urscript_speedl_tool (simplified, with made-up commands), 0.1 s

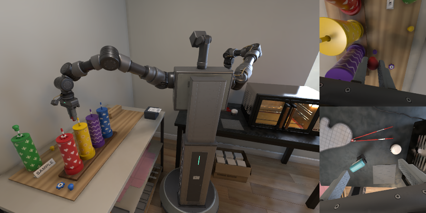R 676 418 1488, 0 100 0, 100 0 -3, 110. L -522 437 778, 0 100 0, -88 -1 48, 23. Base. Camera 1532, 0 43 90, 100 0 0

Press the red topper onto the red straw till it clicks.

right: speedl(in_tool([0.000, 0.000, 0.000, 0.00, 0.00, 0.00]), a=5)
right: rq_move(0)
left: speedl(in_tool([0.171, -0.139, -0.110, 0.00, 0.00, 0.00]), a=5)
left: rq_move(223)
set_base([0.000, 0.000, 0.00])
